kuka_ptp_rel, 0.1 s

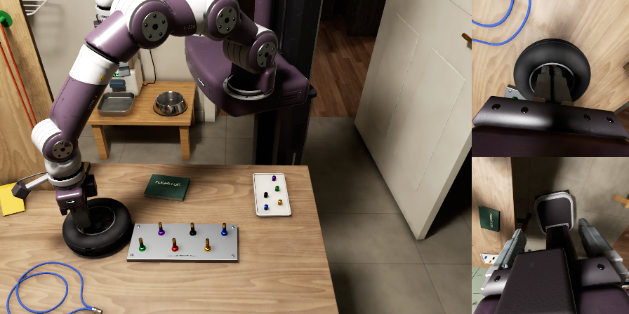R joints -33 6 20 105 0 50 33, 350 -1 238, 0 0 -100, 0 -100 0, 94. L joints 20 47 21 69 0 43 155, 517 355 61, 0 0 -100, -9 -100 0, 8. Torso joints 702. Base. Camera 427 1013 747, -29 -70 -65, -93 36 2

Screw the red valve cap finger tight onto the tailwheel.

L: PTP_REL {A1 -0.07, A2 0.09, A3 -0.05, A4 -0.12, A5 -0.23, A6 0.20, A7 -10.71}
L: GRIP(0.0)
